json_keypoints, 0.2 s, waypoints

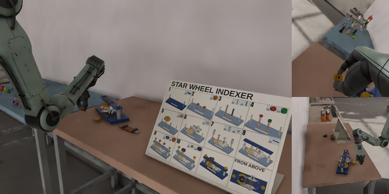R 379 334 71, 0 0 -100, -25 97 0, 11, tips 19 36 148, 21 77 150, 9 54 76, -13 52 67. Base. Camera 107 -821 442, 47 84 -27, 87 -49 -1
{"arm": {"points": [379.5, 335.0, 190.9, 383.0, 319.7, 71.0, 375.2, 349.2, 70.9], "thumb": [19.2, 35.8, 148.0], "index": [20.6, 76.8, 149.9], "middle": [8.5, 54.0, 76.0], "ring": [-13.3, 51.7, 67.2]}, "base": [0.0, 0.0, 0.000]}

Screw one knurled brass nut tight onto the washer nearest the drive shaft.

{"arm": {"points": [417.3, 362.3, 208.8, 419.9, 352.6, 88.8, 414.9, 372.0, 88.8], "thumb": [19.8, 47.6, 145.1], "index": [22.0, 64.9, 146.8], "middle": [8.5, 54.2, 76.1], "ring": [-13.3, 51.7, 67.1]}, "base": [-0.2, 0.0, 0.000]}
